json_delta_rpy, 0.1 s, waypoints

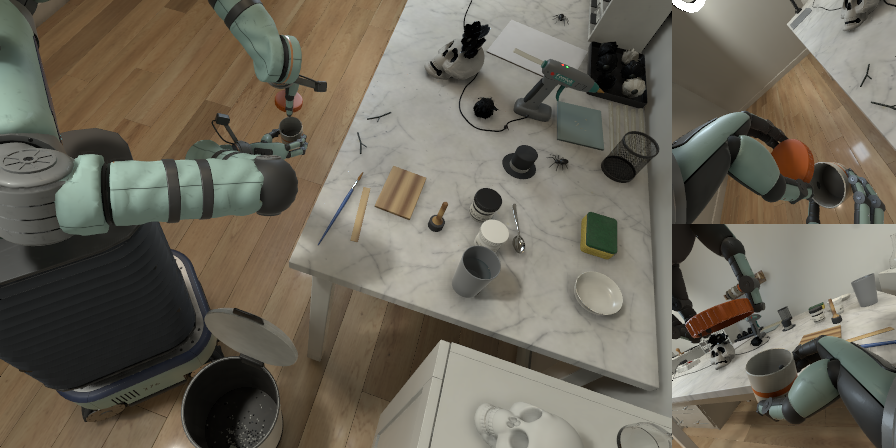R 534 -17 823, 75 60 -29, 64 -77 7, 44, tips 14 12 104, 17 69 106, 2 68 107. L 541 -4 915, 0 0 -100, -47 -88 0, 51, tips 13 -6 105, 18 -69 105, 3 -70 105. Camera 255 -693 1593, 29 46 -84, 90 -44 7

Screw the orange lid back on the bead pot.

{"right": {"position": {"x": -0.2, "y": 0.9, "z": 0.7}, "rotation": {"roll": -2.6, "pitch": 2.6, "yaw": 0.0}, "grip": 0.36, "thumb": {"thumb_x": 1.5, "thumb_y": 43.0, "thumb_z": -17.0}, "index": {"index_x": 0.3, "index_y": -21.1, "index_z": -3.9}, "middle": {"middle_x": 1.5, "middle_y": -24.7, "middle_z": -7.2}}, "left": {"position": {"x": 0.6, "y": -2.8, "z": -9.6}, "rotation": {"roll": 0.0, "pitch": 0.1, "yaw": -0.2}, "grip": 0.45, "thumb": {"thumb_x": 2.4, "thumb_y": -41.0, "thumb_z": -11.0}, "index": {"index_x": -0.9, "index_y": 26.4, "index_z": -6.7}, "middle": {"middle_x": 0.9, "middle_y": 14.9, "middle_z": -3.7}}}
